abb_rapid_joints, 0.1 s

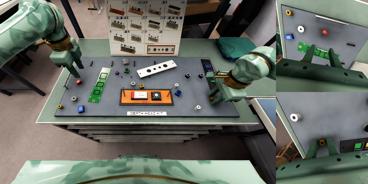R joints 107 75 -111 125 -126 91 -66, 400 -339 31, 0 -1 -100, 100 0 0, 30. L joints 81 50 -62 106 129 -133 11, 497 260 106, 0 1 -100, 100 -1 0, 44. Torso joints 253. Base. Head 0 58. Camera 171 0 453, 53 0 -85, 0 -100 0
T_ROB_R: MoveAbsJ [106.6,74.8,-110.8,124.8,-125.6,91.2,-65.9], vmax, fine, tool0;
T_ROB_R: g_MoveTo 29.8;
T_ROB_L: MoveAbsJ [80.9,49.5,-62.4,106.4,129.2,-133.1,10.9], vmax, fine, tool0;
T_ROB_L: g_MoveTo 44.0;
Set_torso [253.5];
Set_base [0.0,0.0,0.0];
Set_head [0.0,58.0];

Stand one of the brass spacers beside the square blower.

T_ROB_R: MoveAbsJ [106.3,74.7,-110.8,124.7,-125.7,90.8,-65.7], vmax, fine, tool0;
Set_head [-0.1,57.9];
